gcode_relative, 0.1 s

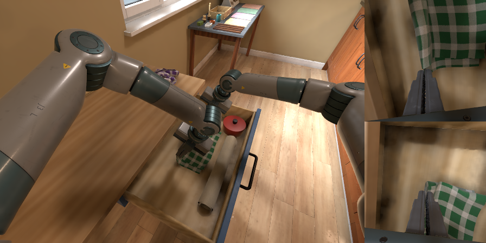R 718 -166 785, 20 31 -93, -50 -78 -37, 4. L 522 -39 786, 20 31 -93, -50 -78 -37, 3. Base. Head -6 46. Camera 137 -10 1378, 69 -7 -72, -10 -100 0

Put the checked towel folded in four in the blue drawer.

T1 G91 G1 X3.1 Y4.8 Z-5.4 A0.2 B-0.1 C-0.2 S5.7
T2 G91 G1 X3.0 Y5.2 Z-5.8 A0.2 B-0.2 C0.0 S4.4
